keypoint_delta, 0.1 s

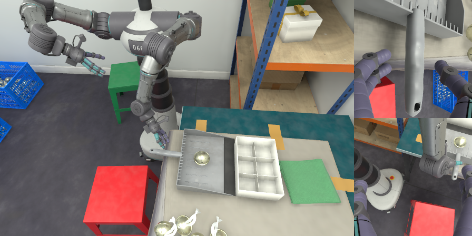R -280 419 557, 73 67 11, 23 -10 -97, 83, tips 0 -50 96, 8 49 97, -8 49 97. L -99 700 413, 45 69 -57, -10 -59 -80, 40, tips 0 26 96, 8 -25 97, -8 -25 97. Camera 776, -6 79 61, 100 7 0

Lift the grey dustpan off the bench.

R500500500 L508524481501505507499494492t500495500i500505500m500505500
